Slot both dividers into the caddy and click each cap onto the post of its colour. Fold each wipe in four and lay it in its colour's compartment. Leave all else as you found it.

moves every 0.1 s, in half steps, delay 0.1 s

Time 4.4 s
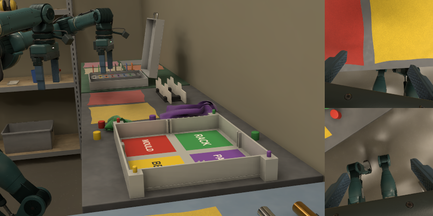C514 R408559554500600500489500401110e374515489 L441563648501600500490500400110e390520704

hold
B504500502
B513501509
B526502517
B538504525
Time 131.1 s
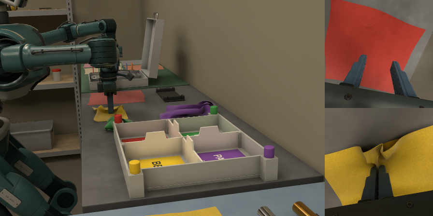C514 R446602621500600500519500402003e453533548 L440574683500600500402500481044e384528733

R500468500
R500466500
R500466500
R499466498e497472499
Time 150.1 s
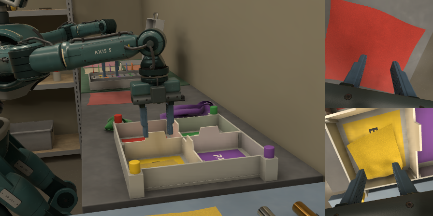C514 R492575477500600499598500519044e418530485 L440574683500600500402500481044e384528733

R489480532
R494490518
hold
hold
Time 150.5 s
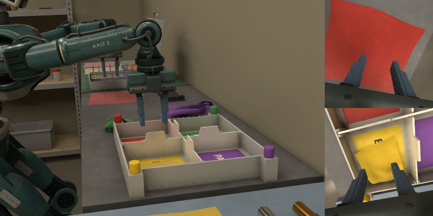C514 R490572481500600500598500519044e416530485 L440574683500600500402500481044e384527733

hold
R500500500
R499500503
R495500522 L501500495
R489500544 L504500488
R483500569 L508498479
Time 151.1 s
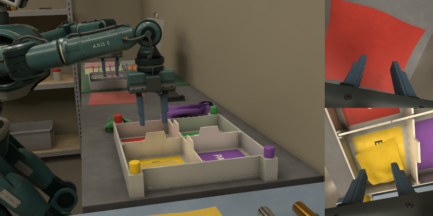C514 R489572485500600500598500519044e415530484 L440574682500600500402500481044e385527733

R478502588 L511498472
R477502598 L510500470
R477500601 L510500470
R477500601e505492504 L510498470
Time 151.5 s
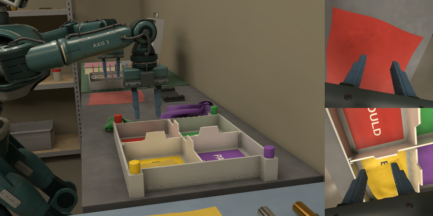C514 R485572504500600499598500519044e414531483 L442574676500600500402500481044e391526730

R477502601 L510498470
R477502601503500501500 L510500470
R475502602 L511500472
R477500601 L511498472
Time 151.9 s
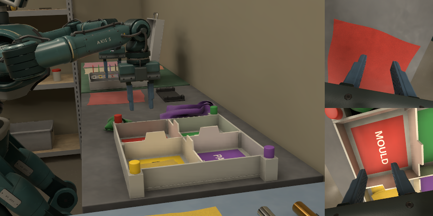C514 R480572525500600500598500519044e418529486 L444574670500600500402500481044e396526726

R477502601 L510498470
R477502601e536486529 L510500470
R477502601e541484536 L510500470
R477500601e544486541 L510500470
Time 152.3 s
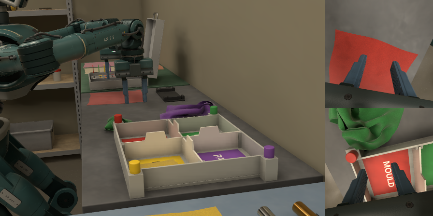C514 R475573547501600500598499519044e427527493 L447574663500600500402500481044e402525722

R476500599e544486546 L510498470
R476500599 L511498472
R476502599 L511498472
R477502601501500502500 L510500470
